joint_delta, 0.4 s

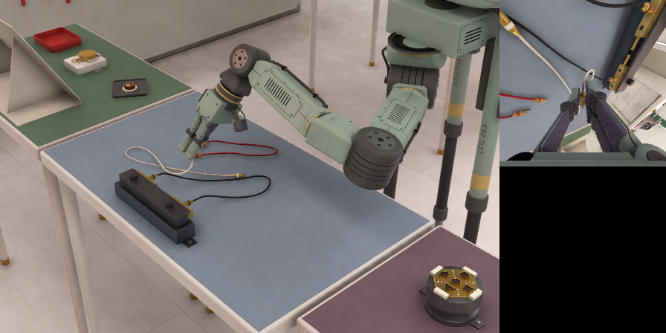R joints -36 90 75 126 -68 -86 -9, 691 -233 81, 51 -26 -82, 85 24 46, 9. Torso joints 591. Base. Camera 1411 983 938, -49 -68 -54, -80 60 -2

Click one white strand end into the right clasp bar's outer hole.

R540450480453533461123491 T504 B500500500
